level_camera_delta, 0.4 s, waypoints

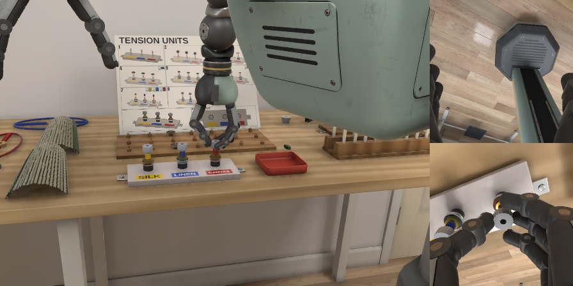R 7 282 805, 0 100 -1, 100 0 -7, 16, tips 0 -15 144, 23 8 143, 0 18 147, -23 8 143. L -209 74 514, 0 100 0, 81 0 59, 126, tips 0 76 145, 23 -74 147, 0 -74 147, -23 -74 147. Base. Camera 356, 1 34 94, 100 -2 0

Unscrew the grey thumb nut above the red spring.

R501500501501389501485t500511495i500500500m500487496r500500500 L500500500500500500500 B500500500
